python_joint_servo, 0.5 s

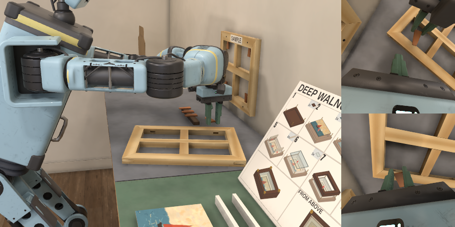R joints 115 27 -89 79 -91 90 134, 582 -147 64, 0 1 -100, -99 -15 0, 23. L joints 95 13 -60 75 -103 75 -23, 604 -32 80, 13 -56 -82, -97 -24 1, 0. Torso joints 420. Base. Camera 205 -1249 459, 19 93 -30, 98 -20 1
right.servo_j([2.001, 0.463, -1.556, 1.380, -1.581, 1.572, 2.341])
right.gripper.move(0.023)
left.servo_j([1.654, 0.231, -1.048, 1.313, -1.796, 1.315, -0.400])
left.gripper.move(0.000)
torso.move(0.420)
base.move(0.000, 0.000, 0.000)

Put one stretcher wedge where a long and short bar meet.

right.servo_j([1.955, 0.560, -1.566, 1.422, -1.617, 1.531, 2.658])
right.gripper.move(0.012)
left.servo_j([1.658, 0.090, -1.072, 1.051, -1.762, 1.272, -0.640])
